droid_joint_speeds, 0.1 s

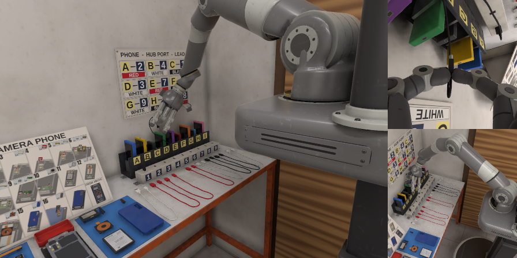R joints 15 59 -11 75 -104 -62 -5, 776 -113 996, 35 48 -80, -79 61 2, 1, tips 0 -15 157, 30 124 157, 0 9 160, -30 126 155. Torso joints 901. Base. Camera -108 535 1267, 68 -68 -27, -72 -70 -4

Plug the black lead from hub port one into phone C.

[-0.10, 0.30, 0.01, -0.37, 0.00, 0.05, 0.15, 1.00, 0.000, 0.000, 0.000, 0.000, 0.000, 0.000, 0.000, 0.000, 0.000, 0.000, 0.000, 0.000, 0.000, 0.000, 0.000, 0.00]
